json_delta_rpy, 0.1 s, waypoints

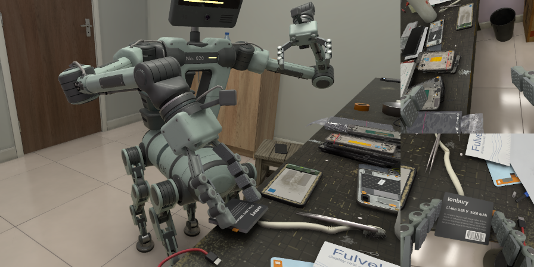R 803 -320 32, 61 28 -74, 44 -90 2, 76. L 472 149 193, 59 -50 -63, -74 -64 -18, 116. Camera 1131 -583 285, -82 48 -32, 49 87 3

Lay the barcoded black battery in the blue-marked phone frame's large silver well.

{"right": {"position": {"x": -7.1, "y": 21.6, "z": 30.8}, "grip": 0.61}, "left": {"position": {"x": -0.1, "y": 0.2, "z": 0.1}}}
